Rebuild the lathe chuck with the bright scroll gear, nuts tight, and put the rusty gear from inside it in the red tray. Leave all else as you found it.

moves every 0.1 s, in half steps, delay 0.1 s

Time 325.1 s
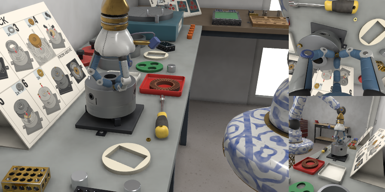C525 R484576429498600508461507408012t500486632i512507633m488507633e558478429

R502502500504440496500t500504500i496498500m505497499
R502502500502488498500t500504500i499500500m505497499
R500502500498544504500t500500499m502499499
R500502500497588508500t500502498i497498497m504498497
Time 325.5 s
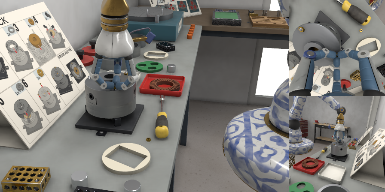C525 R484577428497600509490509401005t500490633i510506633m491505634e558478431

R500504500497606508500t500503497i495497496m505497495
R500502500497610508500m505497496
R500502500497610508500
R500502500497610508500t500504498i494496497m506497496
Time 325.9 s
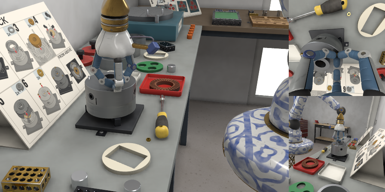C525 R484577428497600509422504438005t500489632i509506632m491505633e558478427

R500502500497608510500i494496496m507496495
R500502502497608510500t500505497i493495495m508496494
R500502502495608511500
R500502502495608511500
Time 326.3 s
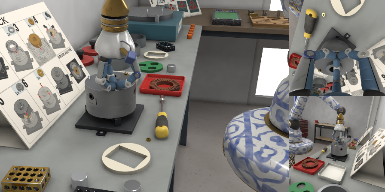C525 R484577428497600509401496516005t500490632i509506632m491505633e557477423

R500502502497608510500
R500502500497608510500
R500502502497610510500
R500502502497608510500
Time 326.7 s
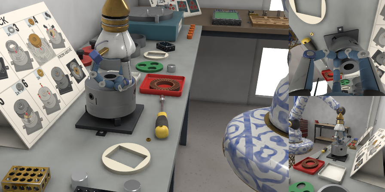C525 R484577428497599509446490584005t500490632i509506632m491505632e558477420

R500502502497608510500e501500494
R500502502495608513500
R500502502497608512500
R500502502497608510500
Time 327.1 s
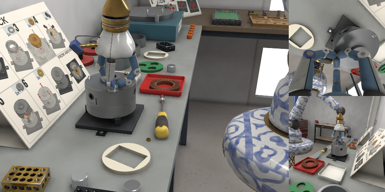C525 R484577428496599510526491596005t500489632i509505632m491504632e558477418

R500502502495610511500
R498500502497602512500m507497496
R498500502499562508500
hold
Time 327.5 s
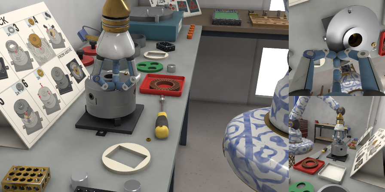C525 R484577428496599511586498551005t500489632i509505633m491504632e558477414

R498502502500502500500
hold
Rt500504497i495496496m506498497
R498500502500492500500t500501499i498499499m502499499
R498500502502478498500t500499500i501500500m499500500
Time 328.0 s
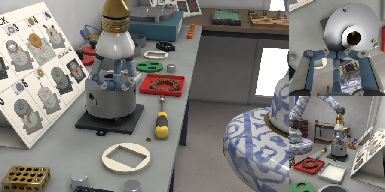C525 R484577428496599511588498547005t500489632i509505633m491504632e558477414

R500498502503442494500t500498500i501501500m499501500
R500498502503410490500t500497500i502501500m498501500
R500498500503396490500t500497500i503502500m498502500
R498498500505392489500t500497500i504502500m497502500
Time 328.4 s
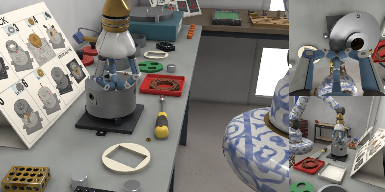C525 R484577429496599511562494578008t500487632i510506633m490505632e558477415

R500498500505394489500m498502500
R500500500505394489500
R500500500505394487500
R500500500505394487500
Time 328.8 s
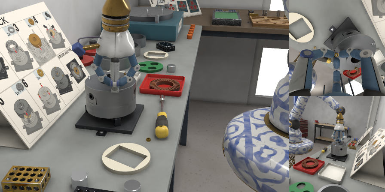C525 R484576428496599511484489598014t500485632i513508633m487507632e558477418

R500500500503394490500
R500500500503394490500
R500500500505394487500
R500500500505394487500
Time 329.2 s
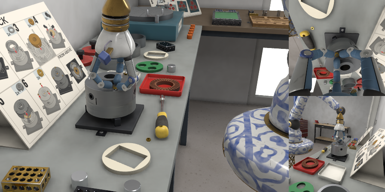C525 R484576429496599510417491554015t500485632i513508633m487507632e558477421

R500500500503394490500
R500500500503394490500
R500500500505396489500
R500500500505394489500
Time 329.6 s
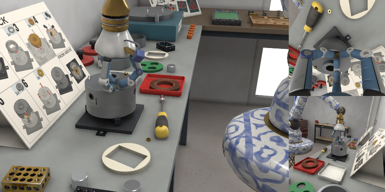C525 R484577428497599510403499476015t500485632i513508633m487507632e558477424

R502498500505394489500
R500500500505394489500t500503500i498499500m502499500
R500502498505394489500t500505500i496498500m504498500
R500504500503402490500t500505500
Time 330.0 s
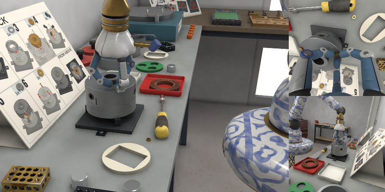C525 R484576428497599511451508413014t500485632i513508633m487507632e558478427

R500502500501440494500t500504500i496497500m504498500
R500500500500486498500i496497500m504498500
R500500500498542504500t500499500i499500500m500499500
R500502500497588508500t500502498i497499497m503498497
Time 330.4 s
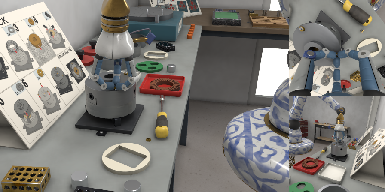C525 R484577428497599511495511401005t500490633i509505633m491505633e558478429

R500502500497608510500t500503497i495498495m504497496
R500502500497610512500i496498497
R500500500497608512500t500504498i496497497e501498490
R500500500495608511500i495497497m506497496
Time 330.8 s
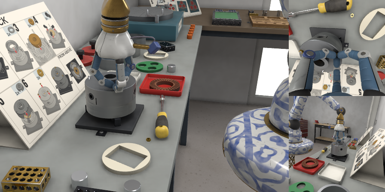C525 R484577428496599511428505430005t500490632i509505632m491505632e558478425

R500500502495608511500i495496496
R500502502495608513500t500505498i494496496m507496495
R500502500495608513500
R500502500497608512500
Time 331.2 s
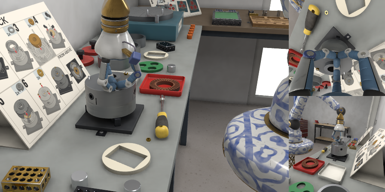C525 R484577428496599511400496506005t500490632i509505632m491505632e558477423

R500502502497608512500
R500502502495608513500
R500502502495608513500
R500502502497608512500
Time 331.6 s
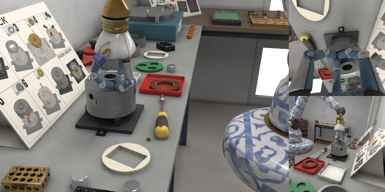C525 R484577428496599511438489578005t500490632i509506633m491505632e558477419

R500502502497608514500
R500502502495606515500
R500502502495606515500
R500502502495608513500
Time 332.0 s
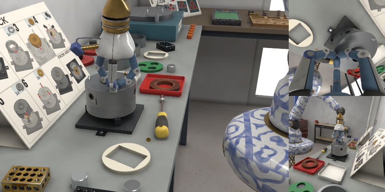C525 R484577428495599512517489598005t500490632i509505633m491505632e558477416

R500502502495608513500
R500502502497600512500
R500502502499562508500
Re500500504
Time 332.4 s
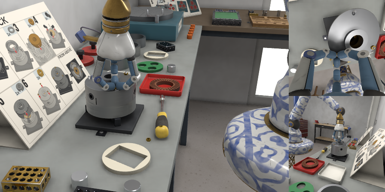C525 R484577428495599513586497551005t500490633i509505633m491505632e558477412

R500502502500502500500
R500502502500500500500
hold
Rt500504497i495497496m505497497
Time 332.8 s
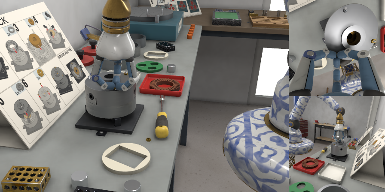C525 R484577428495599513588498547005t500490633i509505633m491505632e558477413

R500500502500490498500t500501499i498499499m502499499
R500500502502476496500t500499500i501500500m499500500
R500498502503444494500t500498500i501501500m499501500
R500498502505412489500t500498500i502501500m498502500
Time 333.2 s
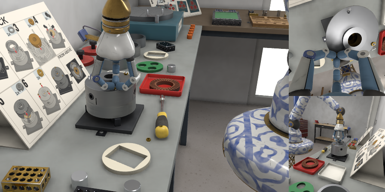C525 R484577428496599513581496559005t500489633i509505633m490505632e558477413

R500498500505396487500t500497500i503502500m498502500
R500500498505394485500t500496500i504502500m497502500
R500500500505394485500t500497500
R500500500505394487500t500499500
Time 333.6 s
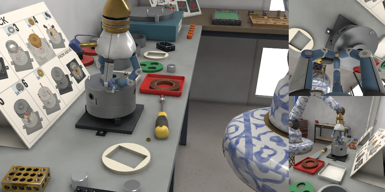C525 R484577428496599513515488598013t500485633i512507633m488507632e558477416

R500500500505394487500
R500498500505394485500
R500500500505394485500
R500500500505394487500
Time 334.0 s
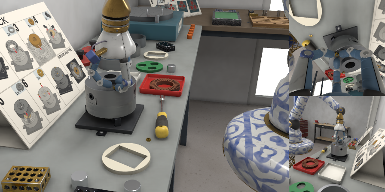C525 R484577428496599513437488577015t500485633i514508633m487507632e558477419

R500500500505396487500
R500500500505394487500
R500500500505394487500
R500500500505394487500
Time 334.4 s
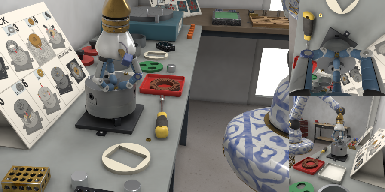C525 R484577428496599512400495506015t500485633i514508633m487507632e558477422

R500500500505394485500
R500500500507394485500
R500498500507394487500
R500498500505394487500t500503500i497499500m502499501
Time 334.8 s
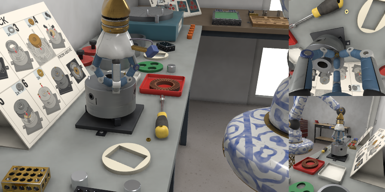C525 R484577429496599513427506432015t500485633i514508633m487507632e558477425

R500502500505394487500t500506500i495498500m504498501
R500504500505402487500i495497500m504498500
R500502500503440494500t500505500i495497500m505497500
R500502500500488500500t500500499i495497500m505497500
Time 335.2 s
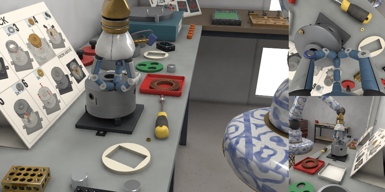C525 R484577429496599513494513401006t500490633i509506633m490506633e558478428

R500502500498544504500t500501499i498499498m502499498
R500504500495588511500t500503497i496497496m504498496
R500504500495606513500t500504497i495498495m505498495
R500502500495610513500
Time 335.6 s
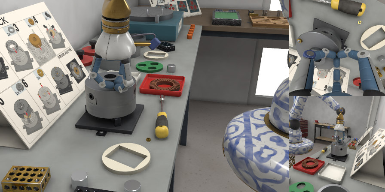C525 R484577428496599513455510411005t500490632i509505633m491505633e558478427

R500502500495610515500t500504498i494497496m506497496
R500502500495610515500t500505498i494496496
R500502500495610515500i493495495m507496495
R500502502495610515500
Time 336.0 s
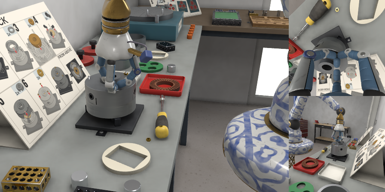C525 R484577428496599514403500474005t500490632i509506633m491505633e558477423

R500502502493608515500e499498494
R500502502493608515500
R500502502495610515500
R500502502495610515500
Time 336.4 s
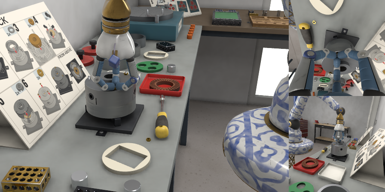C525 R484577428496599513416489554005t500490632i509505633m491505633e558477421

R500502502496608517500
R500502502496608517500
R500502502496610517500
R500502502495610515500
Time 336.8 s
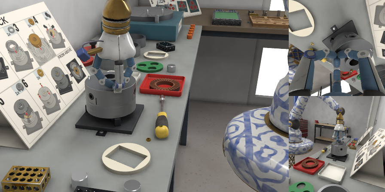C525 R484577428495599514485485598005t500490632i509505633m491505633e558477417

R500502502494608517500
R500502502496608517500
R500502502496608517500
R500502502495600515500
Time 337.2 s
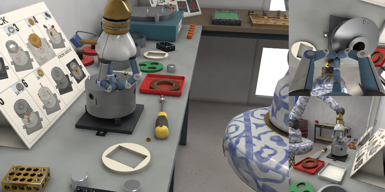C525 R484577428495599515564492577005t500490633i509505633m491505632e558477414

R500502502497562510500
R500502502498522504500
R500502502500504500500
Rt500505496i492496493
